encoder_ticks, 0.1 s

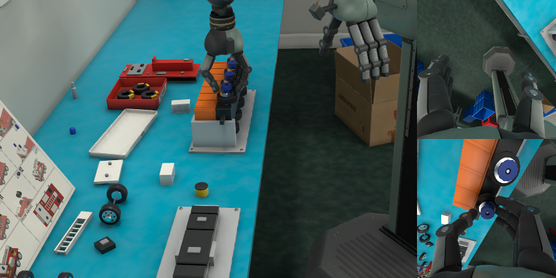R joints 124 22 -127 111 -57 21 6, 496 -114 159, 1 0 -100, -98 19 -1, 33, tips 0 -26 145, 23 24 146, 0 24 146, -23 24 147. L joints -27 137 50 124 -74 39 -109, 420 243 318, 0 0 -100, 0 -100 0, 126, tips 0 76 145, 23 -74 147, 0 -74 147, -23 -74 147. Torso joints 687. Base. Camera 1194 1143 808, -40 -78 -49, -87 49 -7
3462,2294,600,3307,1394,2288,2112,33,0,-26,145,23,24,146,0,24,146,-23,24,147,1738,3604,2621,3459,1209,2497,807,126,0,76,145,23,-74,147,0,-74,147,-23,-74,147,687,0,0,2048

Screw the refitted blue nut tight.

3461,2298,605,3306,1389,2290,1796,34,0,-26,145,23,24,146,0,24,146,-23,24,147,1740,3605,2622,3458,1207,2499,805,126,0,76,145,23,-74,147,0,-74,147,-23,-74,147,686,0,0,2048
